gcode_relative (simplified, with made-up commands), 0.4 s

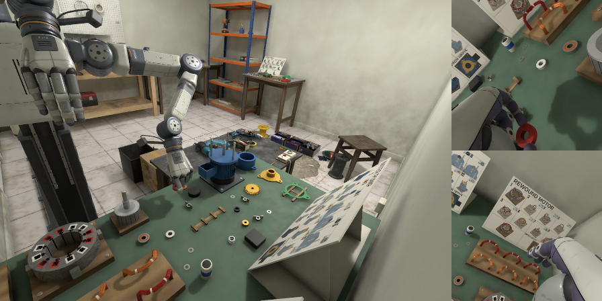R 440 115 387, 0 0 -100, 100 0 0, 96, tips 15 -12 123, 21 106 124, 4 106 125, -13 107 122, -28 104 102. L 396 350 43, 0 0 -100, -99 12 0, 14, tips 18 -26 106, 18 -66 108, 6 -44 64, -10 -42 58, -22 -41 52. Base. Camera 963 115 537, -69 54 -48, 59 80 6

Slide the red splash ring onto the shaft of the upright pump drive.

T2 G91 G1 X13.8 Y52.1 Z75.9 A-0.6 B0.0 C14.6 S0.0
